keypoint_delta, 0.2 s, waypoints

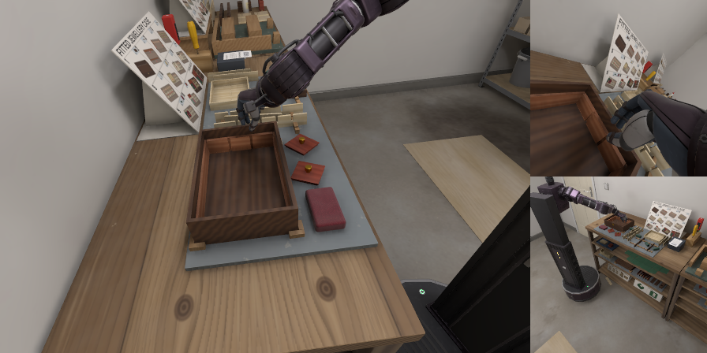R -65 348 568, -17 98 14, -56 -21 80, 13, tips 12 26 105, 20 52 105, 6 52 105, -8 34 55, -18 33 50. Base. Camera 1319, -5 68 73, 100 7 0

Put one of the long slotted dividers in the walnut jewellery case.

R497502522499498518511497514t500500500i500500500m500500500r500500500l501500500 B500500500
